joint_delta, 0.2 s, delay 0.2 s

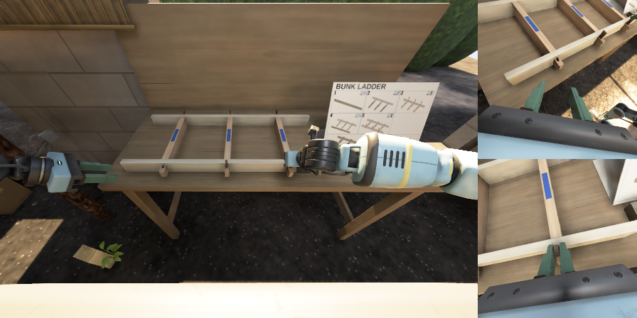R joints 107 45 -100 112 -139 67 80, 576 -203 82, 61 0 -79, -1 -100 0, 11. L joints 139 91 -126 112 -69 40 -37, 476 394 143, 49 -51 -71, -71 -70 1, 46. Torso joints 424. Base. Head 0 48. Camera 183 0 531, 67 0 -74, 0 -100 0

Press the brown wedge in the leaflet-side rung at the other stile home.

R526507506514531515489509 B500500500 E500500
